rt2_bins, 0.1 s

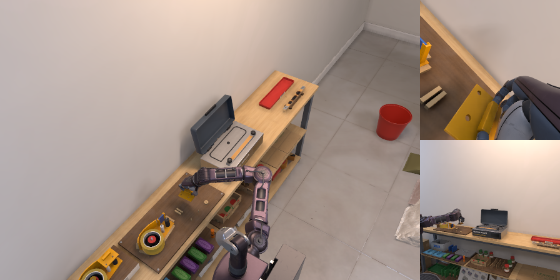R 508 -290 877, -1 -1 -100, 100 7 -1, 25, tips 14 14 91, 14 65 91, 5 38 53, -8 35 47, -18 35 43. Base. Camera -246 536 2390, 41 -56 -72, -82 -56 -3

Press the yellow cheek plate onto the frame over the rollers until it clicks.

0 130 139 128 128 129 151 225 128 128 128 128 128 128 128 128 128 128 128 128 128 128 128 128 128 128
